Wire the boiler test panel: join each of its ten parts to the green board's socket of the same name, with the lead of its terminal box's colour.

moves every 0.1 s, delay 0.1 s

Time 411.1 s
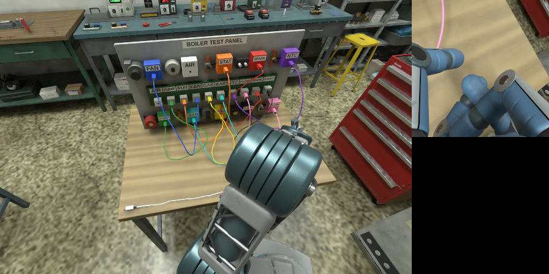C550 R587653355545577546551521416006t500461658i477500598m500486635r498500651e524555283 E509550

R495524456503514501500
R497521467501508501500
R500514481
R500506493
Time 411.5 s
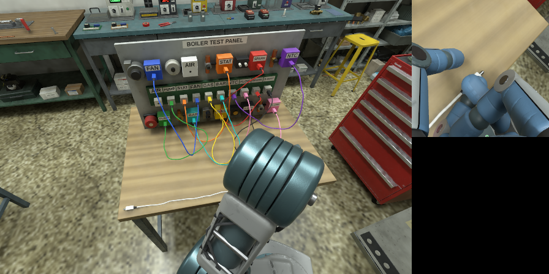C550 R586662338552575540533526409006t500461658i477500598m500486635r498500651e524555281 E509550

hold
R500500500
hold
R500502500500501500500
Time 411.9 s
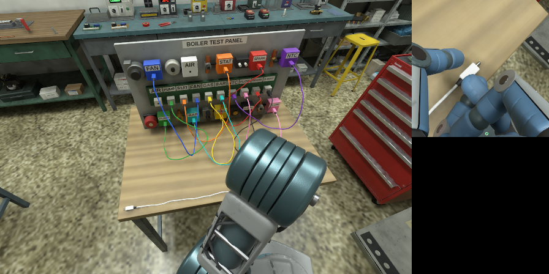C550 R586665335553576539532525409006t500461658i477500598m500486635r498500651e524555281 E509550

R500509500500503500500
R500516501500504500500
R500519501
R500516500500501500500
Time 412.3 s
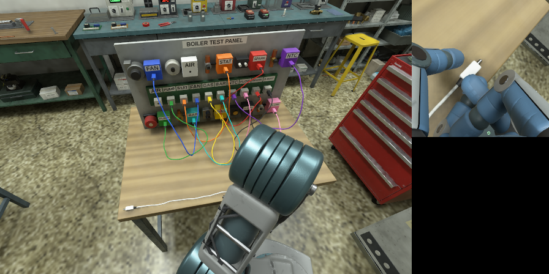C550 R586669335554576537528525407006t500461658i477500598m500486635r498500651e525557285 E509550

R500509499
hold
hold
Rt500516500
Rt500514502
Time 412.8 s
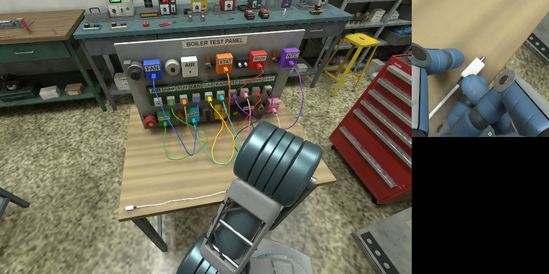C550 R586672335554575537528526407006t500461658i477500598m500486635r498500651e528559288 E509550

Rt500523495
Rt500529487
Rt500531483
Rr507500495
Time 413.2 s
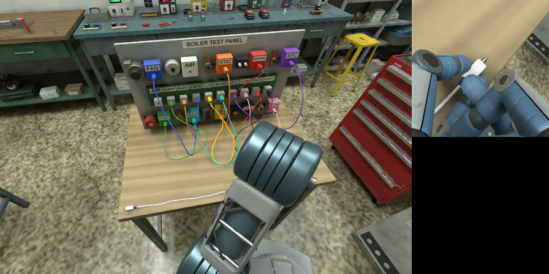C550 R586672335554575537528526407000t500473659i477500598m500486635r498500651e528559288 E509550

Rr510500493
Rr514500490
Rr516500488
Rr516500487
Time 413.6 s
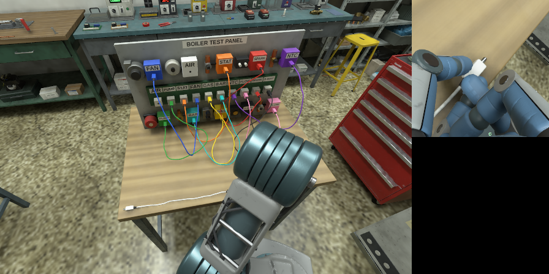C550 R586672335554575537528526407000t500474658i477500598m500486635r499500651e528559288 E509550

Rr516500487
hold
hold
R499489504
